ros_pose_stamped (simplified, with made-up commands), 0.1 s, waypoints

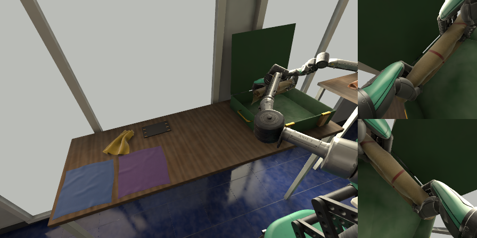R 662 -96 145, 2 1 -100, 96 29 2, 10, tips 17 38 122, 20 66 124, 4 60 124, -13 59 121, -27 62 109. L 650 87 145, 2 -1 -100, -97 23 -2, 7, tips 18 -36 122, 21 -63 125, 4 -54 124, -13 -56 122, -27 -57 109. Base. Camera -29 756 700, 75 -18 -63, -29 -95 -8
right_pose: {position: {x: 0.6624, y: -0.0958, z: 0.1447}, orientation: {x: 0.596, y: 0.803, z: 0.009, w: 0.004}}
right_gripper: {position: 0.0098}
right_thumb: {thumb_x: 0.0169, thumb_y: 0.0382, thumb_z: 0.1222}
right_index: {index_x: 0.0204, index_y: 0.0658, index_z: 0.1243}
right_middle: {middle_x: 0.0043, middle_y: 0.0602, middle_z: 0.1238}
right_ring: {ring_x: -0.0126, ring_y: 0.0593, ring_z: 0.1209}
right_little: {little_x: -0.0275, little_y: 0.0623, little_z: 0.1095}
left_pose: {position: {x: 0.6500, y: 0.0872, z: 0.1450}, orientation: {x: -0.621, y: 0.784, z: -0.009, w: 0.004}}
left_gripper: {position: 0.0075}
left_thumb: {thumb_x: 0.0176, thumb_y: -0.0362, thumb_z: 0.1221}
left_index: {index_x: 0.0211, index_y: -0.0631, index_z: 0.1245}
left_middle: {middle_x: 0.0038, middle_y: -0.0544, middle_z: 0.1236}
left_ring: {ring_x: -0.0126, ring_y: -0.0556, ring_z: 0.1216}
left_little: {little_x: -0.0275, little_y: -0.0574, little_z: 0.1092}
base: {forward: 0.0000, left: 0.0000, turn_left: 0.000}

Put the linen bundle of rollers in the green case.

right_pose: {position: {x: 0.6571, y: -0.0988, z: 0.1139}, orientation: {x: 0.597, y: 0.802, z: 0.005, w: 0.001}}
right_gripper: {position: 0.0000}
right_thumb: {thumb_x: 0.0169, thumb_y: 0.0497, thumb_z: 0.1183}
right_index: {index_x: 0.0202, index_y: 0.0577, index_z: 0.1227}
right_middle: {middle_x: 0.0043, middle_y: 0.0597, middle_z: 0.1237}
right_ring: {ring_x: -0.0125, ring_y: 0.0590, ring_z: 0.1212}
right_little: {little_x: -0.0273, little_y: 0.0625, little_z: 0.1093}
left_pose: {position: {x: 0.6442, y: 0.0842, z: 0.1135}, orientation: {x: -0.620, y: 0.784, z: -0.008, w: 0.006}}
left_gripper: {position: 0.0000}
left_thumb: {thumb_x: 0.0167, thumb_y: -0.0488, thumb_z: 0.1179}
left_index: {index_x: 0.0207, index_y: -0.0545, index_z: 0.1223}
left_middle: {middle_x: 0.0038, middle_y: -0.0539, middle_z: 0.1234}
left_ring: {ring_x: -0.0126, ring_y: -0.0555, ring_z: 0.1216}
left_little: {little_x: -0.0276, little_y: -0.0573, little_z: 0.1092}
base: {forward: 0.0002, left: -0.0008, turn_left: 0.000}
